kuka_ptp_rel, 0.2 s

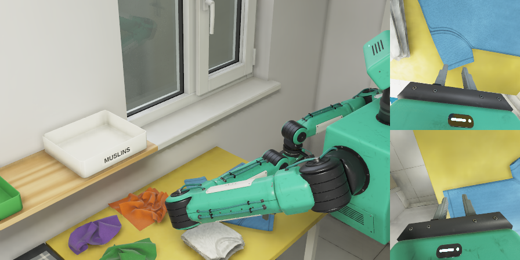R joints 66 41 -89 119 67 -86 74, 453 -143 837, 0 0 -100, -6 100 0, 36. L joints 62 30 -91 125 61 -92 99, 375 61 834, 0 1 -100, 6 -100 -1, 35. Torso joints 649. Base. Camera -435 1129 1907, 65 -58 -49, -67 -75 0

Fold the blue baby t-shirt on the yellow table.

R: PTP_REL {A1 -0.58, A2 -0.23, A3 -0.32, A4 -0.50, A5 -0.71, A6 0.48, A7 -0.09}
L: PTP_REL {A1 -0.65, A2 -0.11, A3 -0.51, A4 -0.69, A5 -0.94, A6 0.59, A7 -0.32}
